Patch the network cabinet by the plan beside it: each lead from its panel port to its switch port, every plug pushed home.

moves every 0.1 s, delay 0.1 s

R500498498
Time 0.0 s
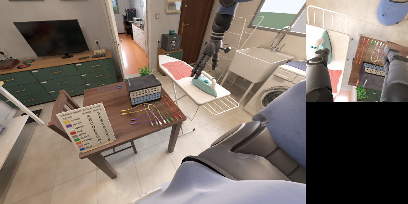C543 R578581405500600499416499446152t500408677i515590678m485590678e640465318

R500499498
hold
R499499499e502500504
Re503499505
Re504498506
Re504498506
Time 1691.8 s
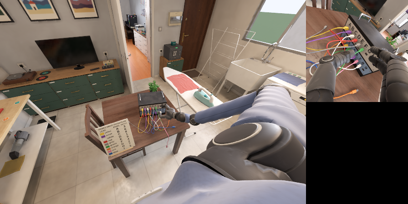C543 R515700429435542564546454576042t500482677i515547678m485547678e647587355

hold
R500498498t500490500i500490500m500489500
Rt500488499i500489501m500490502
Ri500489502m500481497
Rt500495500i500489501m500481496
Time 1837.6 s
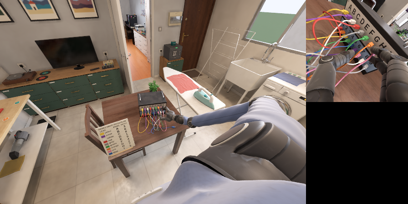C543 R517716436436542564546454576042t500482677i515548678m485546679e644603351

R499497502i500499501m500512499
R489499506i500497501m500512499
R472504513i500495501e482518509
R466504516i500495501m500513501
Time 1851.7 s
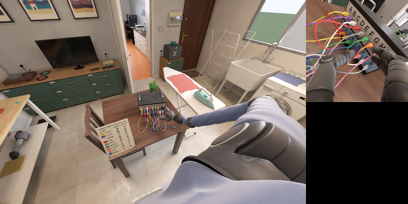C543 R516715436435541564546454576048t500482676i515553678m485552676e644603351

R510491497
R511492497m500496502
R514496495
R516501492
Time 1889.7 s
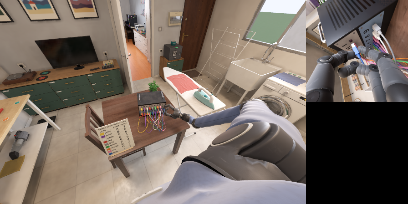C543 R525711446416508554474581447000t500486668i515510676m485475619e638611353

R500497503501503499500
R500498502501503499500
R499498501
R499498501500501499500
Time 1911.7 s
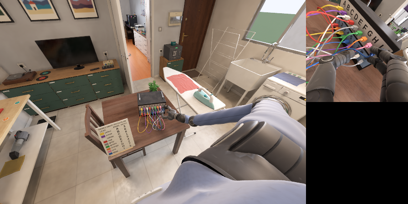C543 R522715440437541565548454575039t500482677i515546678m485540675e647604348

Rm500508503
Ri500501500m500513502
Rm500517502
Ri500499500m500519501
Rm500519501
Rm500519501
R498496504m500519501
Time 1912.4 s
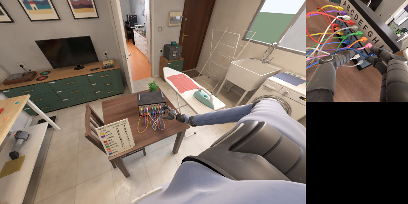C543 R521715440436541565548454575039t500482677i515547678m485540676e646604348

R498495504
Rm500519501
R496496505
hold
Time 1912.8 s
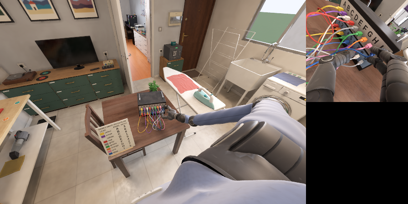C543 R521715440436541565548454575039t500482677i515547678m485541676e647604348

R497498505
Rm500515501
R499498503m500513502
R500497504m500511502
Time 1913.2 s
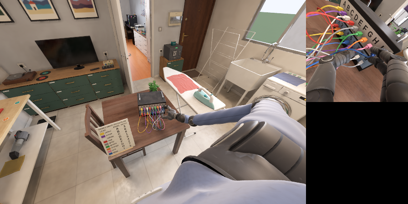C543 R521715441436541565547454575041t500482677i515547678m485543676e646604348

R500496504m500510502
Rm500509502
R498496503m500509502
Rm500510502
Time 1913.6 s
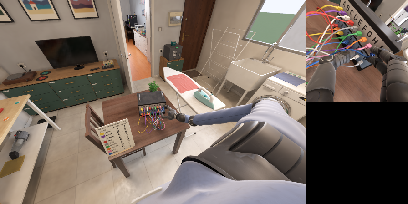C543 R521715441436541565547454575039t500482677i515547678m485541676e646604348

R497497503m500511502
Rm500513502
Rm500514502
Rm500515502
Rm500516501
Rm500517501
Rm500518501
R498497503m500519501
R498497500
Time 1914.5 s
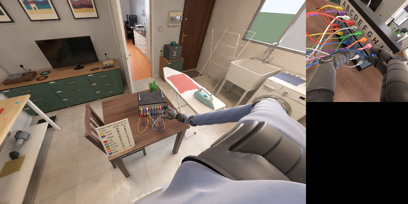C543 R521715441436541565547454575040t500482677i515547678m485542676e646604348

R499497497
R501498493
R503497489m500514501
R506495491m500508502
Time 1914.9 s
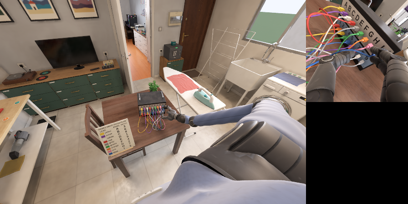C543 R522715438436541565547454575046t500482677i515547678m485556677e648603347

R509493494m500497502
R510493496m500490501
R511493496m500489500
R514496495
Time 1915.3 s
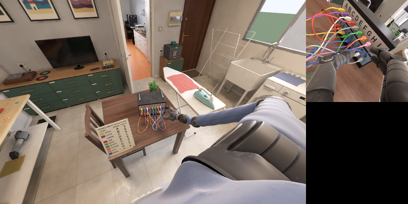C543 R526713436436541565547454576044t500482677i515546678m485551679e650599346

R517499494m500496499
R513501495
R505500496
hold
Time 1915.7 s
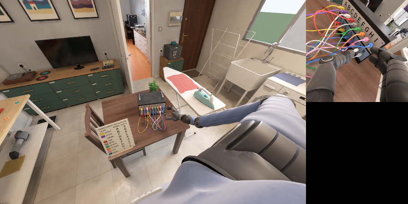C543 R531714435436541565547454576042t500482677i515546678m485546678e651596346

hold
hold
R506496499
R512494499
R515492499
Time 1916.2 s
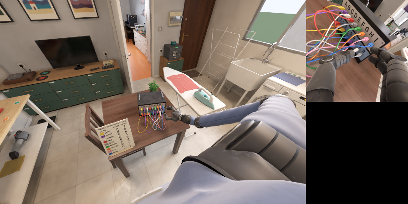C543 R533713435436541565547454576042t500482677i515546678m485546678e652594345

R515491500500499500500
R511486500500494500500
R507480500500488500500
R506476501500486500500
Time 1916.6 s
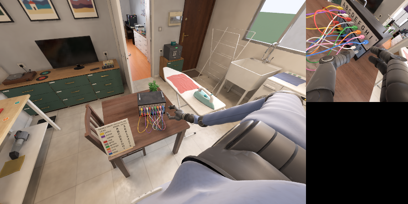C543 R538709435432541561542454578042t500482677i515546678m485546678e655586346

R506476501500485500500
R506476501500484500500
R506475501500484500500
R506476500500485500500
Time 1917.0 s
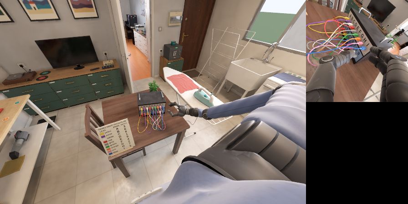C543 R540699435421541545524454585042t500482677i515546678m485546678e656575347

R505478500500487500500
R503485500500491500500
R501492500
hold
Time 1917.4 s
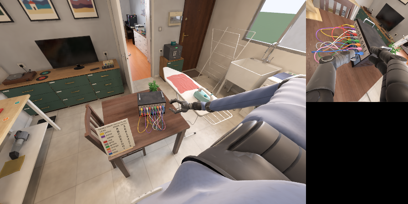C543 R542692435415541532511454588042t500482677i515546678m485546678e657570347

hold
hold
hold
R505490493t500483500i500489500m500489500
R511481488t500473500i500497500m500497500
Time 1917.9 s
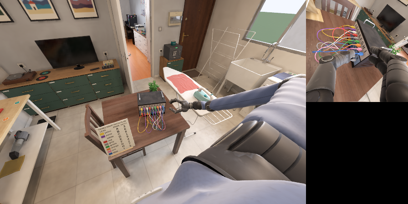C543 R542691434415541532511454588043t500479677i515545678m485545678e657568347

R514477486500499500500t500469500i500508500m500507500
R514477485t500469499i500520500m500520500
R514478487t500474500i500522500m500522500
R513478487
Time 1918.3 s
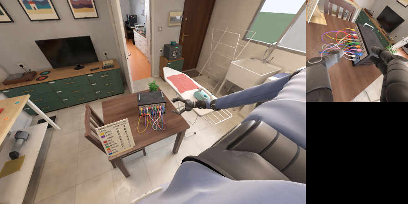C543 R549682429415542531510454588094t500441677i515558679m485558678e659555346

R513479487t500492500
R511480487
R507487491
R503493495m500501500
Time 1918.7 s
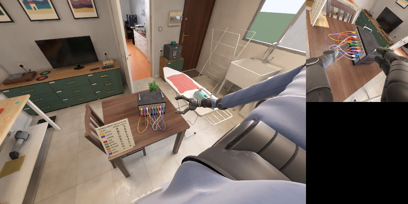C543 R553675425415542531510454588109t500433677i515565678m485565678e659544345

hold
hold
hold
hold
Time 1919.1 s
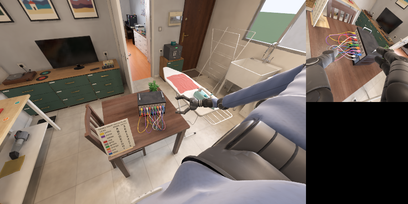C543 R554675425414541531510454588109t500433677i515565678m485565678e659544345

hold
hold
hold
hold
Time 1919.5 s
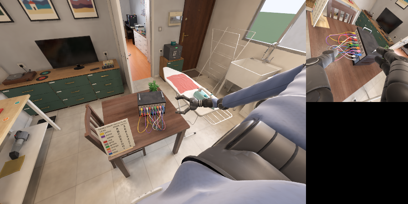C543 R554675425414541531510454588109t500433677i515565678m485565678e659544345

hold
hold
hold
hold
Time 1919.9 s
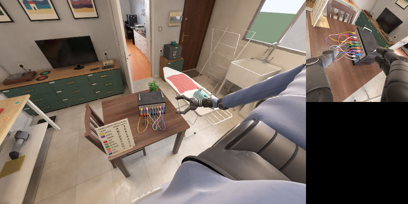C543 R554675425414541531510454588109t500433677i515565678m485565678e659544345

done
